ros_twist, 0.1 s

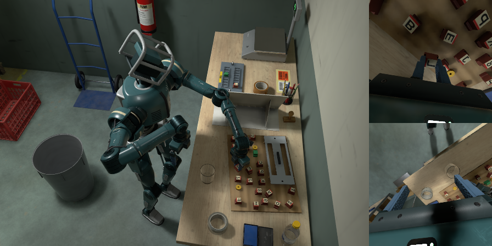R 360 -210 346, 0 0 -100, 0 100 0, 110. L 576 27 69, 0 -1 -100, 87 -49 1, 25. Base. Camera 823 -923 1560, -34 55 -76, 87 50 -3

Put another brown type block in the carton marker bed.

right_twist: {linear: {x: 0.000, y: 0.000, z: 0.000}, angular: {x: 0.00, y: 0.00, z: 0.00}}
right_gripper: {position: 0.110}
left_twist: {linear: {x: -0.040, y: 0.120, z: 0.179}, angular: {x: 0.05, y: 0.04, z: 0.14}}
left_gripper: {position: 0.000}
cmd_vel: {linear: {x: 0.000, y: 0.000}, angular: {z: 0.00}}
